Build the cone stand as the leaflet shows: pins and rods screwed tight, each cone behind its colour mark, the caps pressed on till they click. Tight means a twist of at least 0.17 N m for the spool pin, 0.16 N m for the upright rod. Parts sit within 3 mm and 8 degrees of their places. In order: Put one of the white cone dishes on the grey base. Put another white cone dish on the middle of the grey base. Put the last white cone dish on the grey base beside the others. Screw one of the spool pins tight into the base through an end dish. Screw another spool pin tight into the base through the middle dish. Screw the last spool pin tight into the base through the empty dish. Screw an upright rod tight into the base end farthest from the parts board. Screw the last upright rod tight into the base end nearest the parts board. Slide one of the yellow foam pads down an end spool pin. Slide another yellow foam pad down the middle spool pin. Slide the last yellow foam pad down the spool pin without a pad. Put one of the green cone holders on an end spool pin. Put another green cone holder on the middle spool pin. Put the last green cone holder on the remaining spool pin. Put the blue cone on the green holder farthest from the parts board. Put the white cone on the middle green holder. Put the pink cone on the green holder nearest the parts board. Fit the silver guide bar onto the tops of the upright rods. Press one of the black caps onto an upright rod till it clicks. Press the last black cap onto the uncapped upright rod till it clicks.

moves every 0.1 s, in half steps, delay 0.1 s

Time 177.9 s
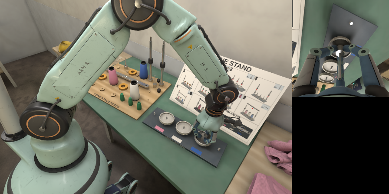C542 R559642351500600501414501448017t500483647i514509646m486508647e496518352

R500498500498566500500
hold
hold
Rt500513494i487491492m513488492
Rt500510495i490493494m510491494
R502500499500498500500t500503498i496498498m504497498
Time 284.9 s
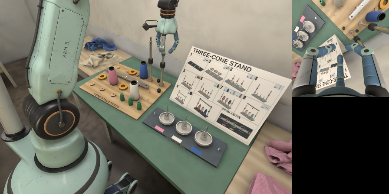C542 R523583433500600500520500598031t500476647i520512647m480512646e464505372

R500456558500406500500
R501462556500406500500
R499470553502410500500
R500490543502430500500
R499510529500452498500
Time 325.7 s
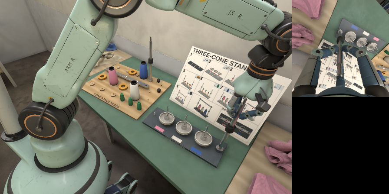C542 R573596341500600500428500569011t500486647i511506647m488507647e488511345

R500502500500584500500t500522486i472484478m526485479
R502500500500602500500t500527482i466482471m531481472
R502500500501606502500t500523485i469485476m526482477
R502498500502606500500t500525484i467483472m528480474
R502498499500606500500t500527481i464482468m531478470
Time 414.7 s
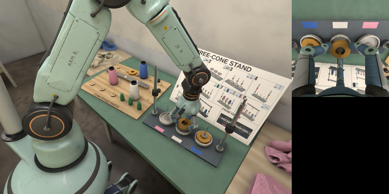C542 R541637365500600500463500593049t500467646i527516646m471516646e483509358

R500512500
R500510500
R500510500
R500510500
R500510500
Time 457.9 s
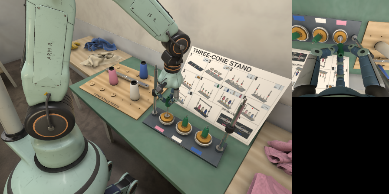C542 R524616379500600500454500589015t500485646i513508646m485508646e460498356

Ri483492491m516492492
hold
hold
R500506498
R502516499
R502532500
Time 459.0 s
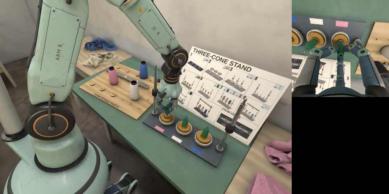C542 R524629379500600500455499589015t500486646i513508646m485508646e468502360

R499510498
R500504500
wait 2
R500500500t500508497i487494493m513494494
Rt500503499i496498498m504498498
Rt500499500i501500500m499500500
R500494498t500497500i503502500m497501500
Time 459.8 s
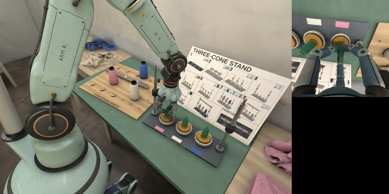C542 R524632379500600500454500589018t500485646i514509647m484509647e470503361

R500474500t500495500i504502500m496502500
R495454497t500483500i515508499m486509499
R476438482t500480500i517509500m485509500
R453436464t500485500
R430456448500502500500
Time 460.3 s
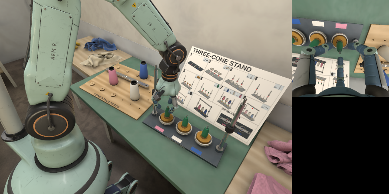C542 R519619375500600501454500589055t500464646i530517646m469518647e458497355

R415484442
R406496455500502502500
R401500476
R411500520498502501500
R426500560498504501500
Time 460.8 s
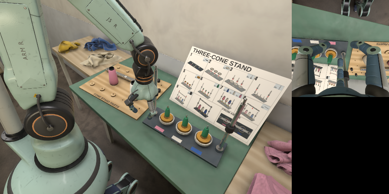C542 R497617366501600501456499590059t500463646i533519647m467519647e440492348

R455500590
R479498602
R493498612501502502500
R499498615
R503496614501502502500
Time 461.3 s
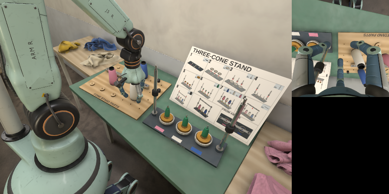C542 R488616395500600499458501591059t500463646i533519647m467519647e443493351

R508496613
R510498612502502500500
R511498614
R512498612504502501500
R512498610
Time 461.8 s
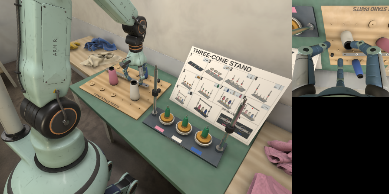C542 R491616422500600499459501591059t500463646i533519647m467519647e451498363

R512496610502502500500
R512496610
R514498612502502500500
R514498611
R512498610502502499500
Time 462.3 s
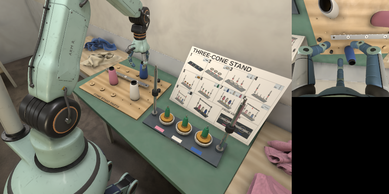C542 R494614455499600499461500592059t500463646i533519647m467519647e460511386

R512502602
R509510580502502500500
R507516557
R503512530
R502506511
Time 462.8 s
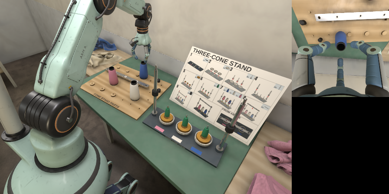C542 R497617474499600500463500593059t500463646i533519647m467519647e463524399

hold
R500504498
hold
hold
hold
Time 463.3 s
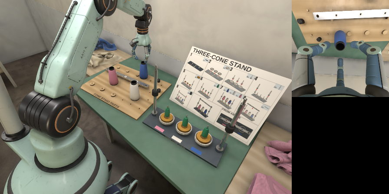C542 R497617474500600500463500593059t500463646i533519647m467519647e463524399

R500516500
R499534498
R499548498
R500554498
R502546499
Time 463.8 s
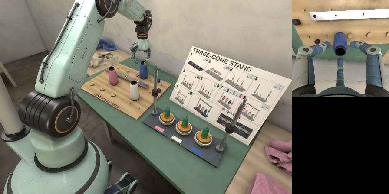C542 R497627473500600500463500593059t500463646i533519647m467519647e465527401

R500534500
R500516500500500498500
hold
R500500500
hold
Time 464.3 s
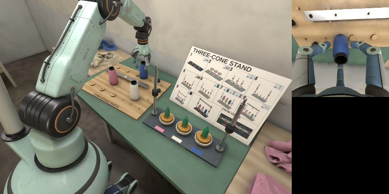C542 R497631473500600500463500593059t500463646i533519647m467519647e465528402

Rt500504500i496498500m504498500
hold
Rt500504500i496498500m504498500
Rt500504500i496498500m504498500
Rt500504500i496498500m504498500
Rt500504500i496498500m504498500
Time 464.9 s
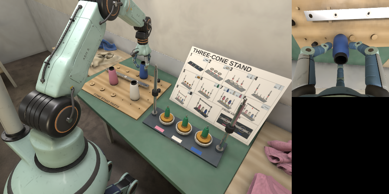C542 R497631473500600500463500593046t500469646i527516647m473516647e465528402

Rt500504500i496498500m504497500
Rt500504500i496498500m504497500
Rt500504500i499499500m499500500
Rt500503499i496497498m505497498
Rt500509496i487492494m514492494
Rt500511495i484490492m518490492
Rt500512496i483491493
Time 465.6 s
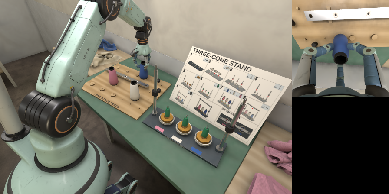C542 R497631473500600500463500593038t500473646i524514646m476514646e465528402

Rt500514495i482490492m518490492
Rt500515494i480489491m520488491
Rt500516493i479488490m521488489
hold
R500496498
R504480493
R511462482
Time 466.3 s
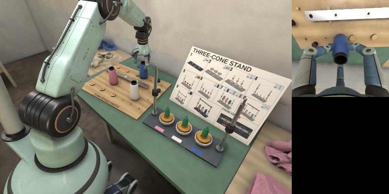C542 R497630472500600500463500593037t500474646i523513646m477513646e465527401

R530458454
R549464425500502500500
R559468411
R559472409498502500500
R559474409498502500500
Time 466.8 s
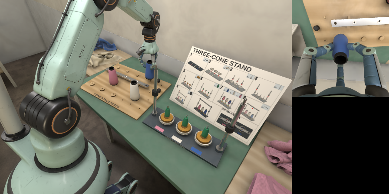C542 R508621456500600501464499593037t500474646i523513646m477513646e466518391

R559476409498502500500
R560478407498502500500
R559478409498502500500
R559478409
R561476410500502500500
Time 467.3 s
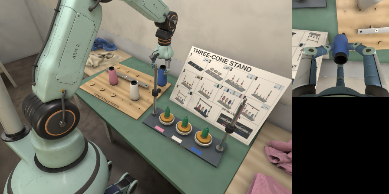C542 R524615431501600501465500594037t500474646i523513646m477513646e469510378

R559478409498504500500
R559478409
R557478409498502500500
R557478409
R554478406500502500500
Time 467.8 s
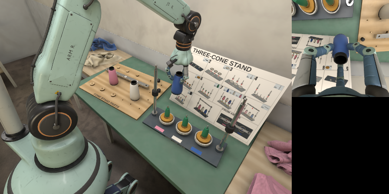C542 R540609406500600500467500595037t500474646i523513646m477513646e472507368

R548480405
R543482399498502500500
R539484398
R533486399498502500500
R532486395
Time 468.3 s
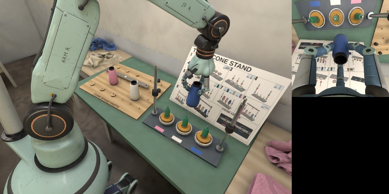C542 R553603376500600501469499595037t500474646i523513646m477513646e475505357

R529486396498502500500
R528490402
R522500419498502500500
R516508442
R509508471
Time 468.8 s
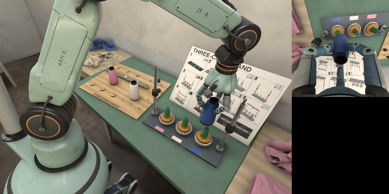C542 R559602354500600500471500596037t500474646i523513646m477513646e478505351

R502504492
hold
hold
R500500500
hold
R500504500
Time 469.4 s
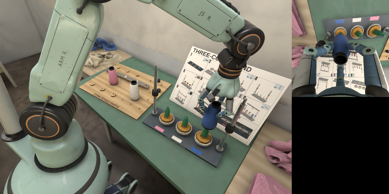C542 R560603351500600500471500596037t500474646i523513646m477513646e479505350

R500516500
R500534498502500499500
R502550499
R500560500
R500560500
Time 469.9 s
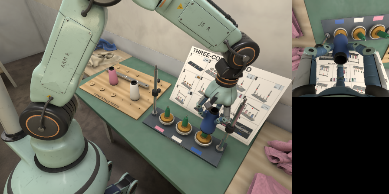C542 R560612351501600501471499596037t500474646i523513646m477513646e482507350

R500552500
R500536500t500516493i479489490m520488490
R500522500
hold
hold
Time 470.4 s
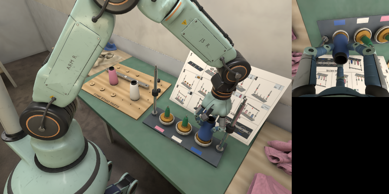C542 R560622351501600501471499596037t500474646i523514646m477513646e487510351

hold
R500500500t500508497i489494496m511494496
Rt500499500i499500500m501500500
Rt500498500i502501500m498501500
R500496500t500496500i503502500m497502500
R500478500t500491500i508504500m492504500
R499456504t500491500i508504500m493504500
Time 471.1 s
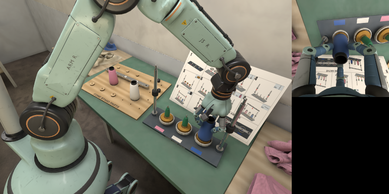C542 R560622351501600501471500596043t500471646i525515646m474515646e487510351

R490438522i506503500
R480432547
R472450571500498500500
R466474589
R464492596500498502500
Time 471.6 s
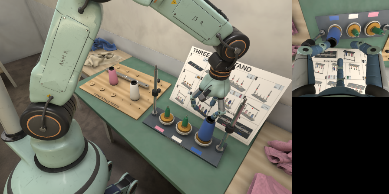C542 R555607363501600500470500595060t500462646i533519646m467519647e476505355

R462502596
R462506598502498500500
R462506598502498500500
R462508598502498500500
R462508596
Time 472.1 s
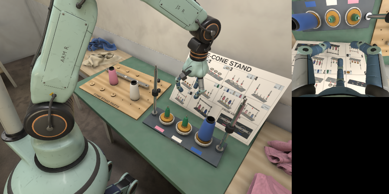C542 R546608387501600500469500595060t500462646i533519646m467519647e473504361

R462506596501498502500
R459506593500496502500
R451510591
R444510587502498500500
R435508575502498500500
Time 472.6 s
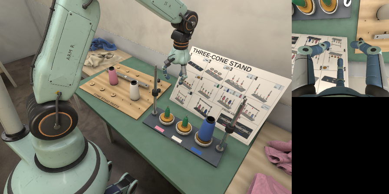C542 R533610415501600499467501594060t500462646i533519646m467519647e470507371

R421510563502498500500
R410510542502498500500
R403510520501496502500
R399510500
R402510487500498500500
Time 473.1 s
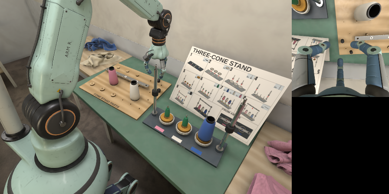C542 R510613427500600500464500593060t500462646i533519646m467519647e460503371

R402512480
R406514479500498502500
R426516484
R451516488
R475512494
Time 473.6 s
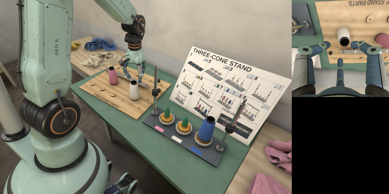C542 R488616423501600500463500593060t500462646i533519646m467519647e451498365

R492506498
R500504500
R500504500
hold
hold
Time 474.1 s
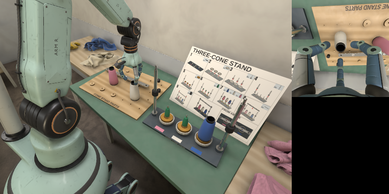C542 R484618422500600500463500593060t500462646i533519646m467519647e451498365

hold
R501516502
R501532504
R501546504
R501552502
R500544500
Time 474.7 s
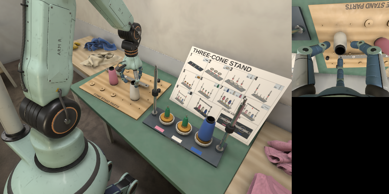C542 R485624423500600500463500593060t500462646i533519646m467519647e453500369

R500530498
R500516500
hold
hold
hold
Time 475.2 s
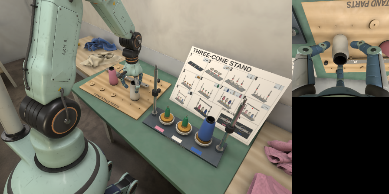C542 R485631423500600500463500593060t500462646i533519646m467519647e456503373

Rt500504500i496498500m504498500
hold
Ri496498500m504498500
Rt500504500i496498500m504498500
Ri496498500m504498500
Rt500504500i496498500m504498500
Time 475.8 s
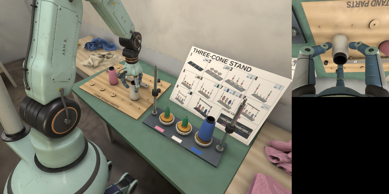C542 R485631423500600500463500593047t500468646i527516646m473516646e456503373

Rt500503500i496498500m504498500
Rt500503500i497498500m504498500
Rt500503501i497498501m499500500
Rt500499501i499499501m499500500
Rt500505498i493495497m509495496
Rt500511495i485491492m518490492
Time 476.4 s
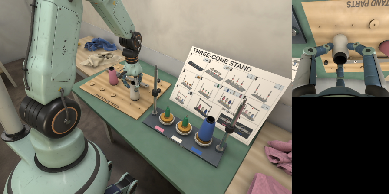C542 R485631423500600500463500593040t500471647i523514647m475514646e456503373

Rt500512495i484491492m518490492
Rt500514495i483491492m518489492
Rt500515494i482490491m520488491
Rt500516494i481489490m521488490
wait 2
R504480499
R516460500
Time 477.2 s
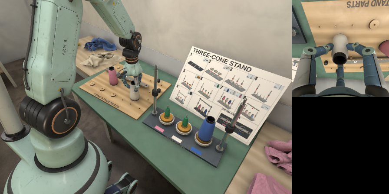C542 R485631423500600500463500593037t500472646i522512646m477514646e455502372

R548454497
R577460496
R596466496
R597472497m520487490
R599472497
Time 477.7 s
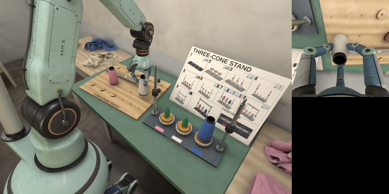C542 R500621422500600500463500593037t500472646i522512646m477514646e458502370

R600472495
R601474492
R596474484
R589472466
R579470447
